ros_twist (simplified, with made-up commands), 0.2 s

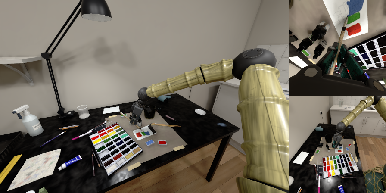R 739 -150 89, 18 29 -94, -86 52 0, 10. Base. Camera 138 -30 561, 86 -29 -42, -32 -95 0

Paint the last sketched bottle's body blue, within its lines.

twist: {linear: {x: -0.015, y: -0.022, z: 0.025}, angular: {x: 0.00, y: 0.00, z: 0.00}}
gripper: {position: 0.000}
cmd_vel: {linear: {x: 0.000, y: 0.000}, angular: {z: 0.00}}
